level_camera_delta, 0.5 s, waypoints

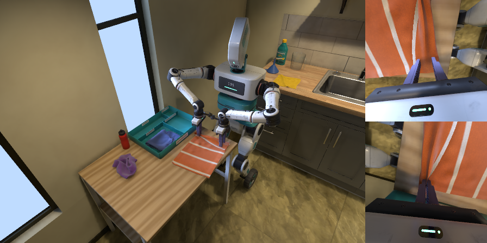R 48 1105 1245, 0 100 0, -52 0 -86, 4. L 204 1109 1138, 0 100 0, 51 1 86, 38. Base. Camera 1132, -4 62 79, 100 7 0

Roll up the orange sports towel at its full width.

R499502500502500500496 L500476500501501499500 B500500500
